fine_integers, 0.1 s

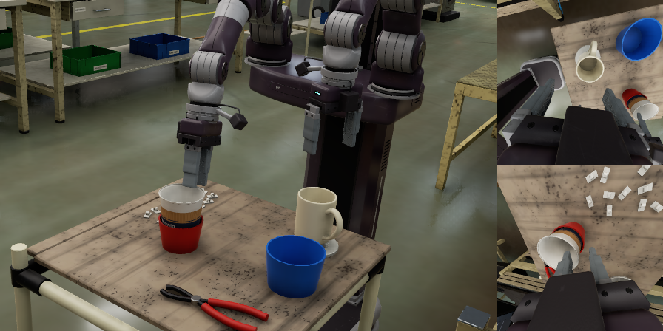R 637 21 889, 24 10 -96, -95 -16 -26, 34. L 474 228 983, 0 0 -100, 94 -35 0, 94. Camera 1551 730 1407, -78 -50 -38, -56 82 8
63669,2088,88939,-22202,18665,-1798,3404,47433,22809,98303,-25792,-17890,-37,9400

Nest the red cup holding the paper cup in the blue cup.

62524,1037,92428,-21978,18464,-2080,3404,47493,22754,98301,-25801,-17899,-41,8900
